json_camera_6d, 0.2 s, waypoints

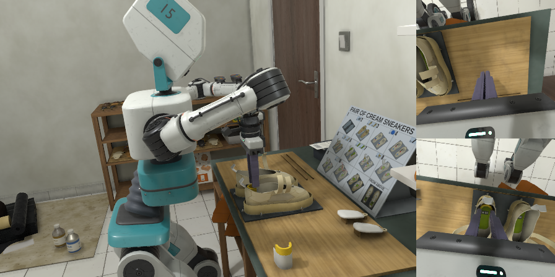R 159 147 1212, 11 95 28, -14 -27 95, 26. L 212 39 1558, 11 95 29, -15 -27 95, 2. Base. Camera 635, -10 -95 -29
{"right": {"position": [0.159, 0.147, 1.212], "rotation": [-0.985, 0.139, -0.101, -0.135, -0.267, 0.954], "gripper": 0.026}, "left": {"position": [0.212, 0.039, 1.558], "rotation": [-0.984, 0.143, -0.109, -0.145, -0.271, 0.952], "gripper": 0.002}, "base": [0.000, 0.000, 0.000]}

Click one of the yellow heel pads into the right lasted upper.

{"right": {"position": [0.159, 0.152, 1.213], "rotation": [-0.985, 0.139, -0.101, -0.135, -0.266, 0.954], "gripper": 0.026}, "left": {"position": [0.212, 0.039, 1.558], "rotation": [-0.984, 0.143, -0.109, -0.145, -0.271, 0.952], "gripper": 0.006}, "base": [0.000, 0.000, 0.000]}
